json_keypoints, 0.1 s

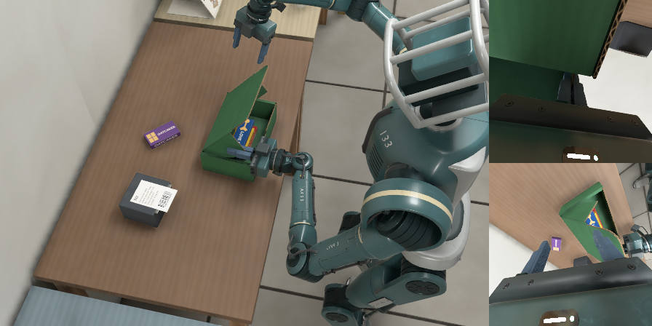R 545 -288 1080, 19 14 -97, -93 35 -13, 80. L 524 -42 928, 100 -3 -4, 3 100 2, 2. Base. Camera 168 845 2222, 19 -54 -82, -96 -29 -3
{"right": {"points": [521.5, -305.2, 1196.3, 590.9, -305.7, 1086.5, 498.5, -270.9, 1073.1]}, "left": {"points": [404.3, -38.7, 932.6, 524.4, -31.0, 928.1, 523.8, -53.2, 927.7]}, "base": [0.0, 0.0, 0.000]}

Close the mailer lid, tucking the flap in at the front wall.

{"right": {"points": [538.3, -275.1, 1198.2, 600.4, -274.6, 1084.1, 503.6, -252.6, 1075.0]}, "left": {"points": [404.2, -38.9, 932.1, 524.4, -32.1, 928.2, 523.8, -52.3, 927.8]}, "base": [0.0, -0.2, 0.000]}
